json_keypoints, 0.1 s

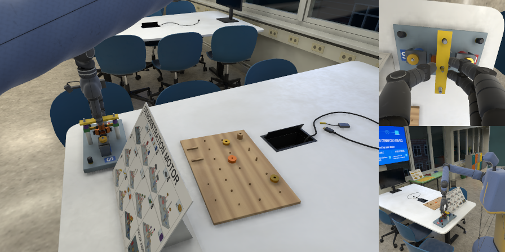R 655 13 136, 3 3 -100, 63 78 4, 21, tips 0 -22 176, 15 22 177, -15 21 178. Base. Camera 123 -710 650, 71 43 -56, 51 -86 -1
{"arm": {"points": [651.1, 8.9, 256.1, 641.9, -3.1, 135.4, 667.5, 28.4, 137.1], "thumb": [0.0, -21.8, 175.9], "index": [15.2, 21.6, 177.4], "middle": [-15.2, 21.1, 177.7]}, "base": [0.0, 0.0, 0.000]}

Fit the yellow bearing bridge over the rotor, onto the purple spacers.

{"arm": {"points": [652.2, 7.0, 255.9, 647.7, 0.8, 135.5, 663.9, 20.7, 136.6], "thumb": [0.0, -7.1, 170.1], "index": [15.2, 10.8, 173.6], "middle": [-15.2, 9.4, 173.7]}, "base": [0.0, -0.1, 0.000]}
